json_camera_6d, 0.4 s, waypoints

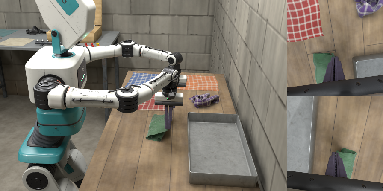R 116 144 1626, 0 91 41, -99 -4 9, 2. L 155 52 1819, 0 91 41, 99 4 -9, 2. Base. Camera 876, 0 -91 -41
{"right": {"position": [0.116, 0.144, 1.626], "rotation": [-0.105, 0.408, -0.907, -0.994, -0.045, 0.095], "gripper": 0.002}, "left": {"position": [0.155, 0.052, 1.819], "rotation": [0.104, -0.407, 0.908, 0.995, 0.044, -0.095], "gripper": 0.002}, "base": [0.000, 0.000, 0.000]}

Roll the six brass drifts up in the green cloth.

{"right": {"position": [0.121, 0.151, 1.628], "rotation": [-0.105, 0.409, -0.907, -0.995, -0.041, 0.096], "gripper": 0.003}, "left": {"position": [0.161, 0.060, 1.821], "rotation": [0.104, -0.407, 0.908, 0.995, 0.041, -0.095], "gripper": 0.003}, "base": [0.000, 0.000, 0.000]}
